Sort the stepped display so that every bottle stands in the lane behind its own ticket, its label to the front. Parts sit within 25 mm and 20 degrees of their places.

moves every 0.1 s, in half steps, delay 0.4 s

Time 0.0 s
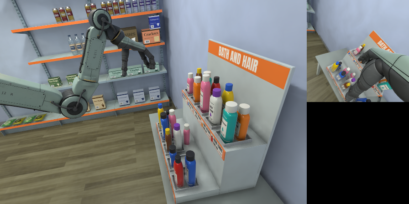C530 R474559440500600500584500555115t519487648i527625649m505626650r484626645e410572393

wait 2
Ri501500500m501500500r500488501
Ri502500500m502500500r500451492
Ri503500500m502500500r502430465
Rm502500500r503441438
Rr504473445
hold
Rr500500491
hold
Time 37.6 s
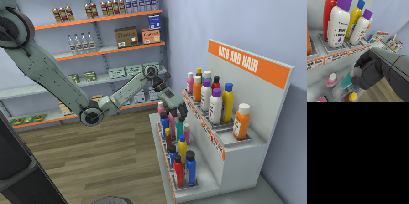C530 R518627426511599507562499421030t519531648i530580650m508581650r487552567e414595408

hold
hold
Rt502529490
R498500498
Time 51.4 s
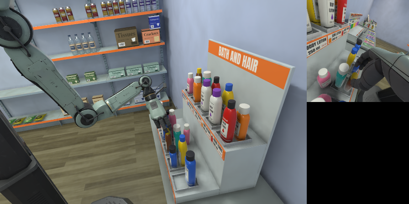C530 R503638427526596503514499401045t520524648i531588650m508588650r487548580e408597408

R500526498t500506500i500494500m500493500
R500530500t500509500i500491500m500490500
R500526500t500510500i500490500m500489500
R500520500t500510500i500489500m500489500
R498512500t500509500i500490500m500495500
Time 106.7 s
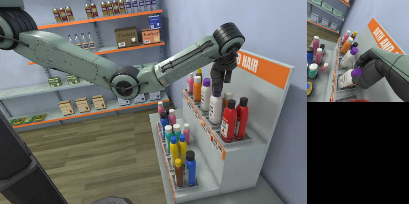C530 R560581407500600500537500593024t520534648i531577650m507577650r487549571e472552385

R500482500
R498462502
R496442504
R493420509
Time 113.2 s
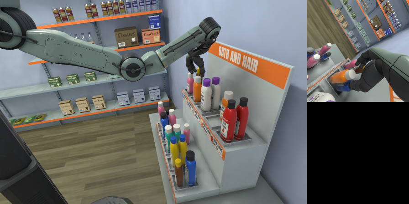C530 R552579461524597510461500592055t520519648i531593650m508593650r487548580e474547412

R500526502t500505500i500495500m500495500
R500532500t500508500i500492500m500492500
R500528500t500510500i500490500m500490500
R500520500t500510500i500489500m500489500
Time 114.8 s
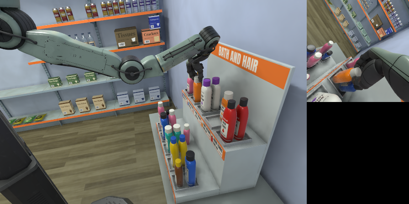C530 R552587461524597510461500592026t519533648i530579650m508577650r487549574e473549412

R491440493500518500500t503528491i498484495r500501497
R487438489500528502500t502527491m500486494
R487440487500534502500t502526491i498485495r500501498
R491442487500536500500t501525492m499487495r500502499
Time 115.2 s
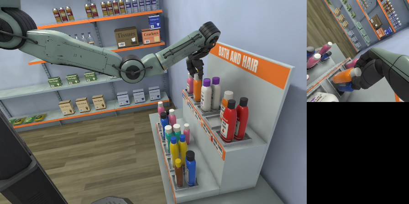C530 R551580460524597510463500593026t520533648i531579650m507577650r487550570e473548412

R493446485500538500500i498486496
R493448485502538502500t502527491i498485495m500487494
R493452485502536502500t502528491m500486494
R495452485500536500500
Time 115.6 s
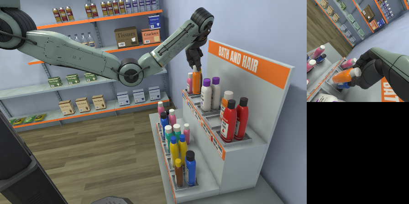C530 R549567457525597504487500599026t520532648i531579650m508577650r487551568e471552411

R495452485500538500500i498484495
R497454486500538500500t502529491
R500456484500538500500
R500456480500538500500
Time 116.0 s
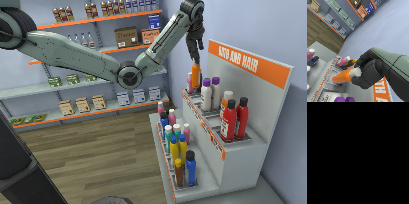C530 R548556454524597497515499599026t520532648i531579650m508577650r487552567e469554411

R502458478500536500500
R504462476500536500500
R505466474498538500500
R505470470498538500500
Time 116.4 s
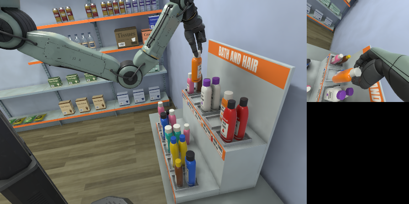C530 R548546449522597491544498590026t520532648i531579650m508577650r487552568e470553412

R507476469500538498500
R510482465500538498500
R512488463498536498500t501528491i498485495
R512492461496536498500
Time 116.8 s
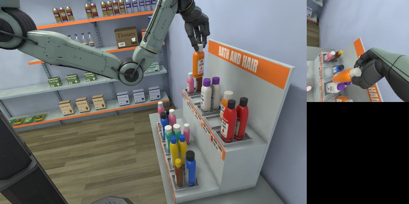C530 R549539443519597485567499574026t520532648i531579650m508577650r487552568e471551414

R510496461498538500500
R508500463498538500500
R508504463496538500500
R506508462498538500500
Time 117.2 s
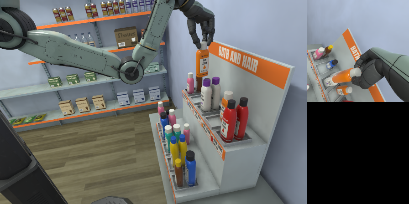C530 R552537435515597480586498552026t519532648i531578650m508577650r487552568e471550415

R505514466498538500500
R505520468498536502500
R505526472498536502500
R505530474500538500500
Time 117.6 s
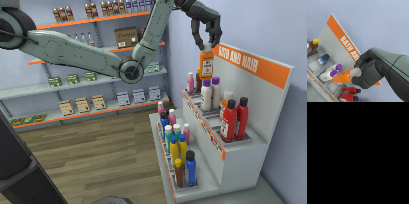C530 R553537426508597476597498524026t519532648i531578650m508577650r487552568e471550415

R504532476500538500500
R504534478498536500500
R504538480498538500500
R504540482500538500500
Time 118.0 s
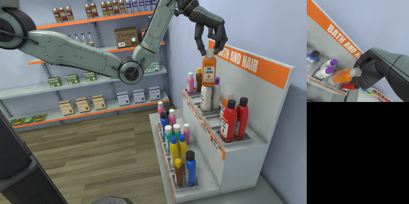C530 R554543419500597475600499495026t519532648i531578650m508577650r487552568e470552416

R506540484500536500500
R506540484500536500500
R506538484500538500500
R506538484498538500500
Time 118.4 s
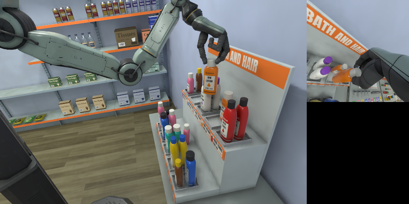C530 R555552415492597476594499467026t519532648i531578650m508577650r487552568e469553417

R505540486498538498500
R507540487500538498500
R509538487500536500500t503528491
R509538487500536500500
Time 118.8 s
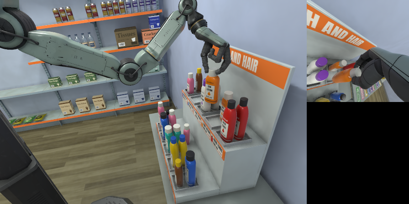C530 R556561411485597479581500441026t519532648i531578650m508577650r487552568e469552418

R509538489500536498500
R511536489500536498500
R509530493500530498500
R506524497500522498500
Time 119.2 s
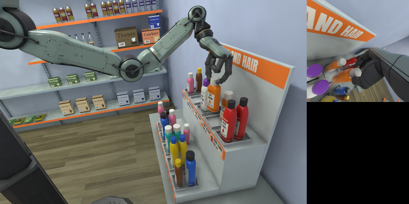C530 R558571409480597484561499420026t520532648i531578650m508577650r487552568e472548418

R504520498
R500518500
R500508500502500498500
hold
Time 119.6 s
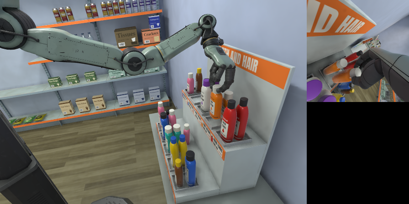C530 R560578407478597489541499409026t520532648i531578650m508577650r487552568e475541418

R500498500500500500500
hold
R498498500
hold
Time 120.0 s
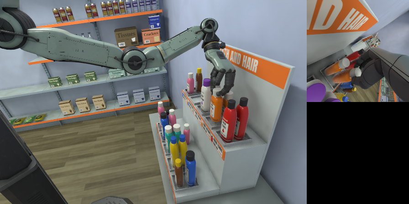C530 R561581407479597490540499408026t520532648i531578650m508577650r487552568e475541418

hold
hold
hold
R500514500500500502500
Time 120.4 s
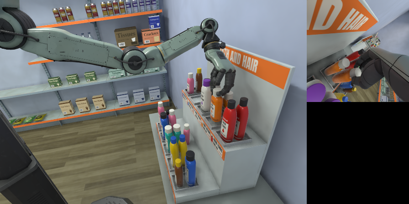C530 R560581407478597490540499408026t520532648i531578650m508577650r487552568e475541418

R500528500498500504500
R500530500
R502522500
R500512500
hold
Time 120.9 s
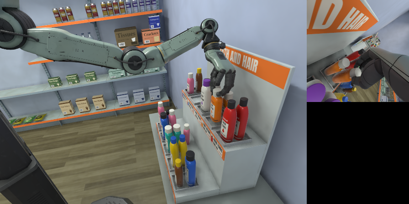C530 R560583407477597489540499408026t520532648i531578650m508577650r487552568e475541418

hold
hold
Rt502522494i498488497m500489496
R500500500t501508499i499496499m500496499
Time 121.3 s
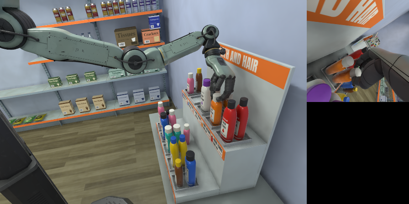C530 R561587407477597489540499408026t520532648i531578650m508577650r487552568e475541418

Rt500499500i500501500m499500500
R498498500m500501500
R500488500i500501500
R500476502t500500499i500501500m500501500
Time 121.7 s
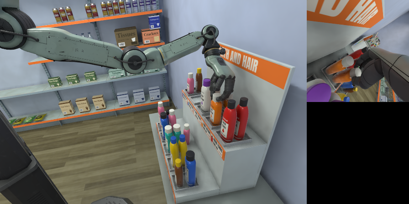C530 R561587407477597489540499408028t520531649i531579650m508577650r487552568e475541418

R493464505500492498500t500498500i500503500m500503500
R485458509500484496500t500494500i500507500m500509499r500498503
R477468514500478496500t500492500i499509499m500511499r500497507
R472478521500472496500t500491500i499510500m500511500r500497508
R467488525500470496500i499506500m500506500r500498507
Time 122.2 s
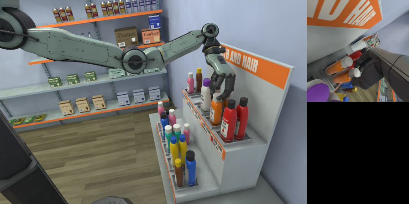C530 R560583407477597489541499409031t520530648i532581650m508579650r487552568e475542418

R461494528502466496500r500499505
R459500530502464496500t500499500
R457504532502464496500r500500502
R457510530502464496500
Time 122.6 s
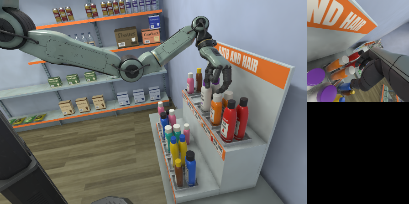C530 R556577411483597486557498418051t520521648i531592650m508591650r487549575e467555419

R459516530504464498500
R461518530504464498500
R463520530504464498500
R463524530506464499500
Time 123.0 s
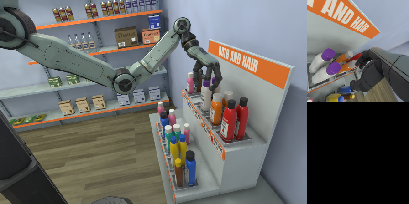C530 R547577417491598484577496436054t519519648i530593650m508593650r487548579e456569418

R465526531506464499500
R467528531506464499500
R471530531506464501500
R475530534506464501500
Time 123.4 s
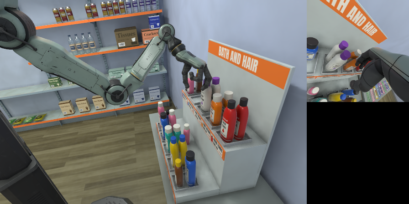C530 R538581424497599485592496460055t519519648i530593650m508593650r487548579e445578416

R479530534506464501500
R480532536506464501500
R482532536506464501500
R484532537506464503500
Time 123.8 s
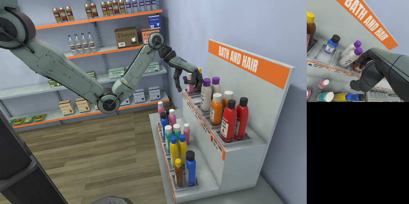C530 R531587431502599489599497487055t519519648i530593650m508593650r487548579e436585413

R485534535506464503500
R484534537506464503500
R484534537506464503500
R486532537506464503500
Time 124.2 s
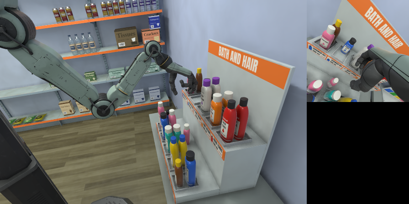C530 R527594439504600493599497515055t519519648i530593650m508593650r487548579e430589410

R486534537506464503500
R488534539506464503500
R488534537504464504500
R488532537504464504500
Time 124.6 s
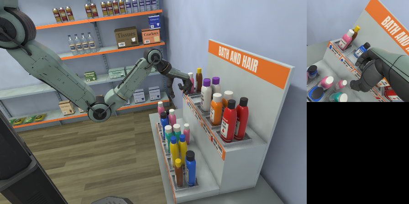C530 R523602448503600497591498542055t519519648i530593650m508593650r487548579e427591408

R486534537506464505500
R486534539506464505500
R488532537504464504500
R488532537504464504500
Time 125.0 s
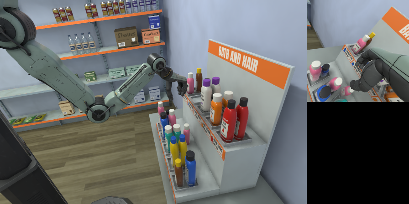C530 R520609456501600501575499566055t519519648i530593650m508593650r487548579e428590408

R488536537502464504500
R488536537502464504500
R488534537504464504500
R486538537502464504500
